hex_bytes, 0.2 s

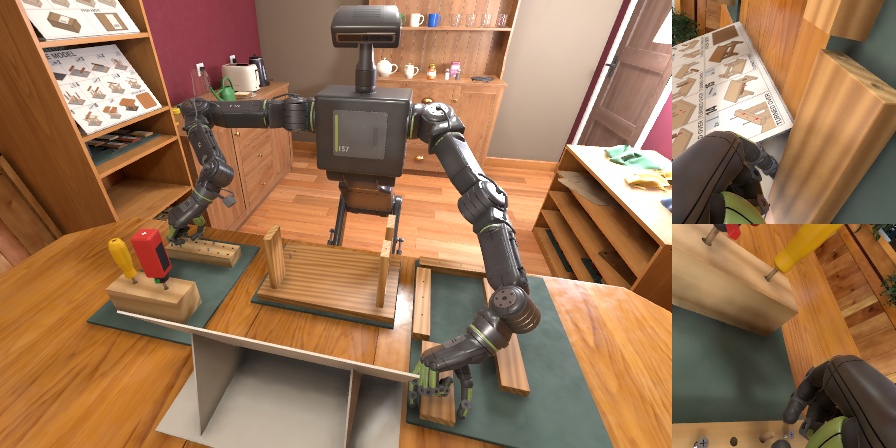R -428 559 745, -19 98 4, -73 -11 -67, 6, tips 17 32 106, 18 62 107, 6 44 74, -10 40 66, -21 39 59. L 181 600 305, -15 77 -62, 97 0 -24, 45, tips 15 -6 124, 15 -88 125, 6 -43 74, -10 -41 66, -21 -39 59. Base. Camera 1397, 0 56 83, 100 0 0

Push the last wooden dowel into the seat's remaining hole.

808802821800800800EF5800800800800800800800800800800800800800800800800800800800800800895800800800800800800800800800800800800800800800800800800
